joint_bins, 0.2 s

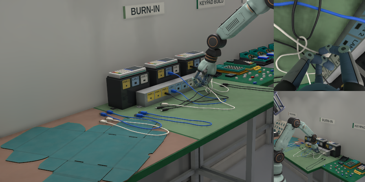R joints -6 16 103 3 30 7, 541 72 829, 32 9 -94, 95 -8 31, 14, tips 0 28 100, 7 2 129, -9 2 129. Torso joints 110. Base. Camera -528 1545 1338, 69 -67 -27, -70 -71 -6

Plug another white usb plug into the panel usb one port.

128 134 120 129 131 126 1 128 128 128 128 128 128 128 128 128 128 128 128 128
